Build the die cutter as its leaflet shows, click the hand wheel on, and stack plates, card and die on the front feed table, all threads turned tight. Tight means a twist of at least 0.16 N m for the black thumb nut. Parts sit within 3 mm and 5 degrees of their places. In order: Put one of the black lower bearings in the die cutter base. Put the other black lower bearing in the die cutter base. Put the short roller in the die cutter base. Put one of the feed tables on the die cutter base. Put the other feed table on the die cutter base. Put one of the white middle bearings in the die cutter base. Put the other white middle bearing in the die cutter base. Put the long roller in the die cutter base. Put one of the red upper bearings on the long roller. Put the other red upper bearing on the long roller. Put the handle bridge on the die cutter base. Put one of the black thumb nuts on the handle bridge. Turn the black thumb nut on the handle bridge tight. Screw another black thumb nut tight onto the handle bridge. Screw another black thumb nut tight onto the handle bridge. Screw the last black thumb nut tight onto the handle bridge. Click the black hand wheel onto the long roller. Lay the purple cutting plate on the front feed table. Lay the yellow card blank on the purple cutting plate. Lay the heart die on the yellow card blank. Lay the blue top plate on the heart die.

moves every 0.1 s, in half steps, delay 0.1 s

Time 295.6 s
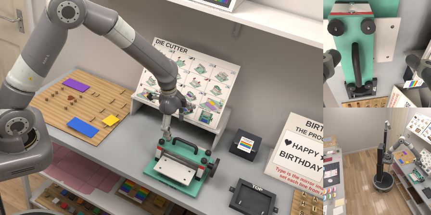C536 R539697500529596504545483588093t500435676i530624657m500551678r470622659e440576473

R388498546499500507500t500509500m500488489
R387498542499500507500t500510500m500494493
R389500539499498507500t500510500m500496493
R391500540497498509500t500510499
R391502546497500509500t500511493
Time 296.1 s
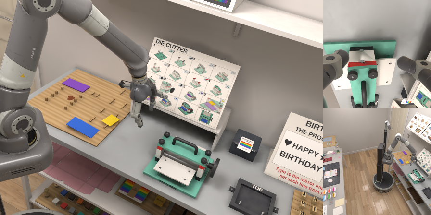C536 R508697513524597504545486588068t500447676i530624657m500539667r470622659e424570469

R393504553499500507500t500512488
R400506562499500507500t500506498m500496499r500502498
R409508571497500509500t500506503i500497502m500488496r500499501
R418512585500498508500t500500499i500500499m500501500r500503497
R428516594500498508500t500503496i500500499m500499500r500503497
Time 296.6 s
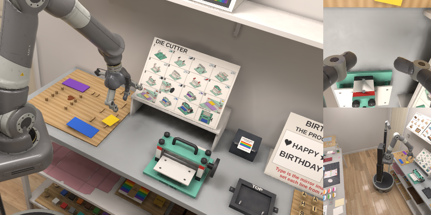C536 R481699532518598503545489588049t500459672i530622659m500532664r470621660e418569471

R438518598499498507500t500506495i500496503m500496499r500499500e501518564
R444518604500498506500t500500495i500502499m500503500r500503497
R445520605500500506500i500502499m500505501r500505496
R447518603500500506500t500496498r500509492
R445520602502498507500r500505496
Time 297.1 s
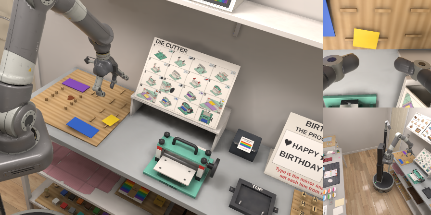C536 R465704560513599501546493589053t500461664i530624657m500537666r470623658e418576490

R441524601502498507500t500498500
R438526595500500506500
R433530591500498506500r500501499
R429536587500498506500r500502498
R426540581500498506500
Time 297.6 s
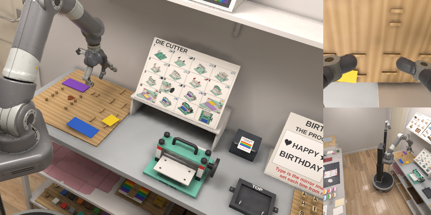C536 R447712587507600500545497589055t500459664i530624657m500538666r470623658e417588509

R422542577503498506500
R420544573503500506500
R421544569500500506500
R423544567500498506500
R437538556
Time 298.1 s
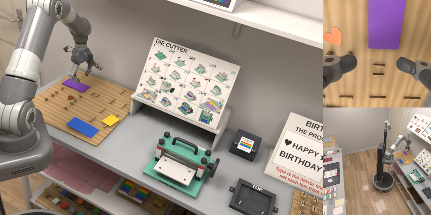C536 R425724608501600499544501590055t500459664i530624657m500538666r470623659e412603525

R457526537503500503500
R477512519
R493504507
hold
hold
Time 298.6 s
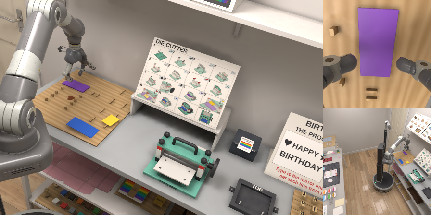C536 R418728614500600500544500590055t500459664i530624657m500538666r470623659e410608529

hold
hold
hold
R503498500
hold
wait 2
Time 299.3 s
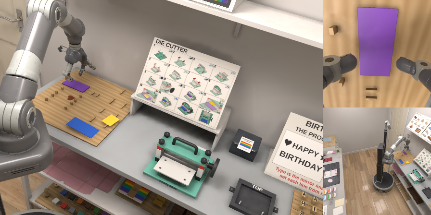C536 R419728614500600500544500590055t500459664i530624657m500538666r470623659e410608529

R499510499
R500522497
R499536499
R499544499
R499542499
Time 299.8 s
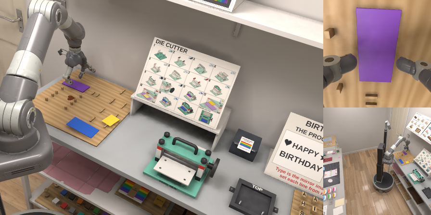C536 R418736613500600500544500590055t500459664i530624657m500538666r470623659e410612531

R500530500501498501500
R501520499
R501512499500500500500
hold
R501508499
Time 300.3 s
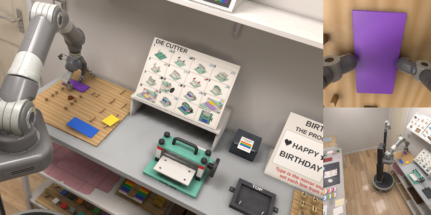C536 R418740613500600500544500590056t500459664i530624657m500538665r470623659e411614533

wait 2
Rt500501500m500498500r500502498
Rt500504499i500497503m500495499r500499500
Ri500493506m500493499r500496503
Ri500493506m500494499r500494505
Ri500492506r500496503
Ri500492506r500498501
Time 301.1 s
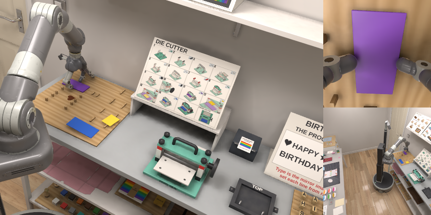C536 R418740614500600500544500590055t500459663i530618663m500538665r470614666e411614533

Ri500492505r500499501
R500506497i500492505
R500502497
R500496497i500493504r500501499
R500492497
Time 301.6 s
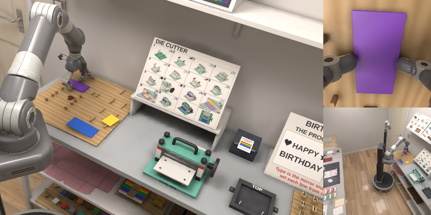C536 R418740613500600500544500590054t500460663i530608669m500538665r470611668e411614533

R501488499t500504499i500495503m500495499
R506482497i500496502m500495498r500502499
R515478492i500496502r500502498
R542484479i500496502r500502499e512480487
R567492467
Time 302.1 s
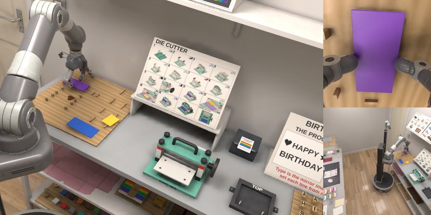C536 R421736612500600500544500590052t500461663i530601673m500536665r470609669e412610530

R577496462i500498501r500496502
R579496459t500504498i500498501r500497502
R579496459
R579498459r500496502
R581498461r500498501
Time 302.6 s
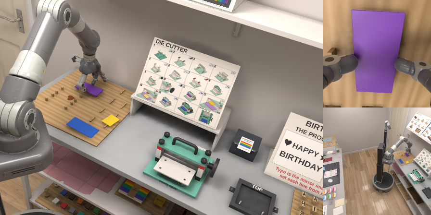C536 R442735601500600500544500590052t500461663i530598675m500536665r470607670e423605525

R579498459
R579500459r500497501
R581500461
R580500462
R572502464t500504499r500496502
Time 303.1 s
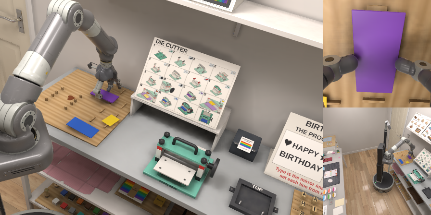C536 R465735590500600500544500590052t500461662i530598675m500536665r470601673e435603519

R554502471
R535502481
R517508491
R506514497
R500512500
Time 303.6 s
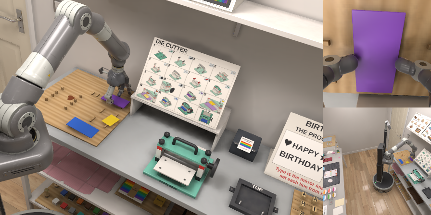C536 R476737584500600500544500590052t500461663i530598675m500536665r470598675e440604518

R500510500
hold
hold
R500500500
hold
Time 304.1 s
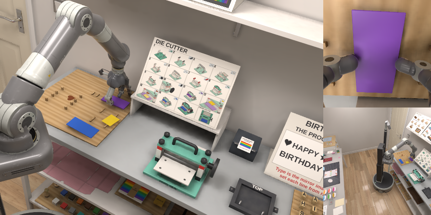C536 R476737584500600500544500590052t500461662i530598675m500536664r470598675e440604518

hold
hold
Rt500503499m500495498r500499500
Rt500501499m500498499
Rt500500501m500500501r500501500
Rt500498503m500502503r500501500
Rt500498504m500503505
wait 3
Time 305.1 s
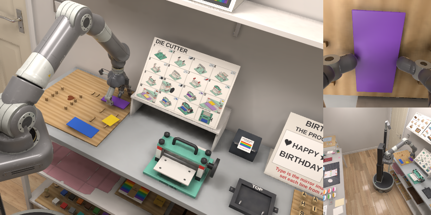C536 R476737584500600500544500590057t500459666i530598675m500539669r470599675e440604518

hold
R500494500
R500482500t500499500
R499458499500508500500t500498500i500502499r500501499
R499436499500520500500t500499500i500514492r500513492
R499444499500522500500i500517490m500501500r500516490
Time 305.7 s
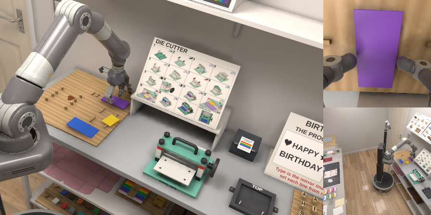C536 R476730584500600500548500588058t500458667i530598675m500539669r470599674e437600515

R500466500500518500500i500516490r500516490
R503484500500512500500i500514490r500513490
Ri500511492r500511492
Ri500508494r500508494
Rr500505496
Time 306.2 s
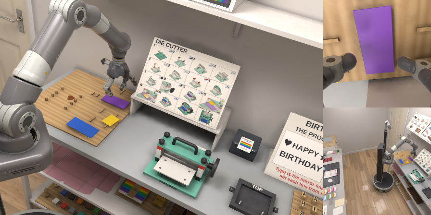C536 R476724584500600500558500581059t500458667i530623659m500540669r470622659e435597514

hold
Ri500501499
Rt500498501i500500499m500502501r500500499
Rt500488507i500493505m500510505r500495504
Rt500471512i500482513m500528510r500485511
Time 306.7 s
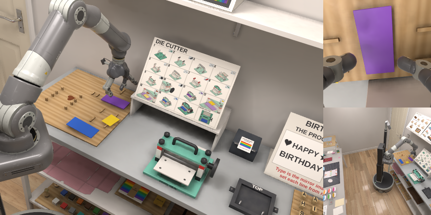C536 R476724584500600500558500581061t500457667i530623658m500541670r470621660e435597514

Rt500459509i500474517m500539509r500477514
Rt500464504i500473516m500535504r500482511
Rr500491504
Rm500512498r500500499
Rt500493498r500504497
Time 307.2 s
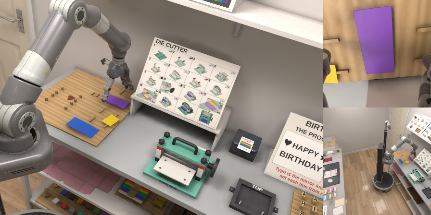C536 R476724584500600500558500581152t500412677i530592678m500587679r470590680e435597514

Rt500495498
R500498500500504500500t500499499m500499500r500501498
R500496500500512500500t500503502i500498501m500497501r500499499
R497492500500526500500t500502500i500498500m500498500r500500497
R496486499500544500500t500503501m500499501r500503497
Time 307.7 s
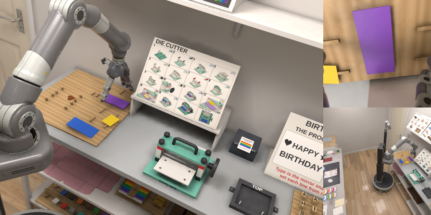C536 R476723584500600500564500577152t500410677i530590679m500589678r470585682e434597514

R496482499500556500500t500505501i500498501m500498501r500502497
R494482497500562500500t500499499i500500499m500499499r500503497
R490486496501564499500i500500499m500501500r500502499
R484496496501564499500t500501500i500498500m500499500r500500499
R484506496500564500500t500499500i500501500m500501500r500501500
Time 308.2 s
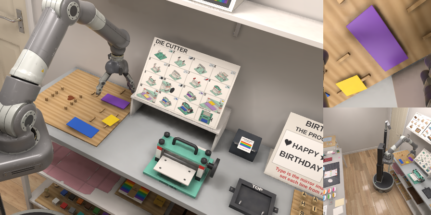C536 R473719583500600501595499530152t500411677i530588678m500588679r470588679e427595514

R490512499500564500500t500502501i500499501m500498500r500499500
R496516499500562500500t500504502i500498501m500497501r500498501
R499518499499560499500
R500516500499554499500t500504501
R499510501500538500500t500502500
